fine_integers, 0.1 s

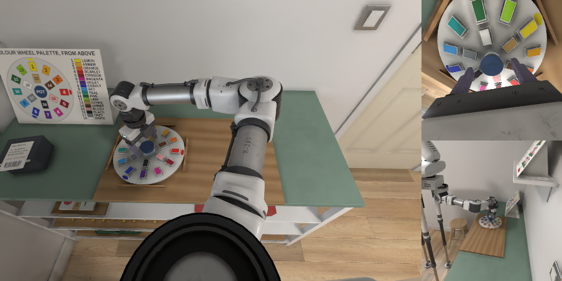R 700 174 75, 0 0 -100, 79 -62 0, 83. Base. Head -7 53. Camera 244 -9 669, 60 -7 -80, -12 -99 0
70007,17388,7495,-28232,-13715,-86,8292,0,0,0,-1207,9261

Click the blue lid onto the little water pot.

69660,17027,10995,-28237,-13719,-98,10992,-2,-3,0,-1201,9260
